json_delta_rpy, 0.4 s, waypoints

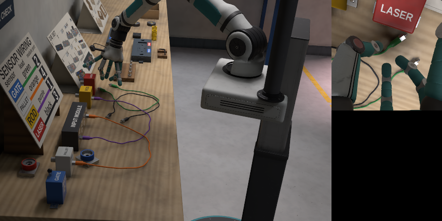R 689 -198 81, 19 22 -96, -31 -91 -27, 30, tips 0 -23 147, 111 -36 131, 14 19 147, -14 18 147, -113 -37 129. Base. Camera -67 1551 902, 23 -86 -46, -96 -29 7

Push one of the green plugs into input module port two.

{"arm": {"position": {"x": 17.9, "y": -6.4, "z": -46.0}, "rotation": {"roll": -3.5, "pitch": 1.0, "yaw": 0.9}, "thumb": {"thumb_x": 0.0, "thumb_y": -0.6, "thumb_z": 0.1}, "index": {"index_x": 1.7, "index_y": -0.6, "index_z": -1.5}, "middle": {"middle_x": 0.3, "middle_y": 0.0, "middle_z": -0.3}, "ring": {"ring_x": -0.1, "ring_y": 0.0, "ring_z": 0.1}, "little": {"little_x": 0.0, "little_y": -0.1, "little_z": 0.2}}}
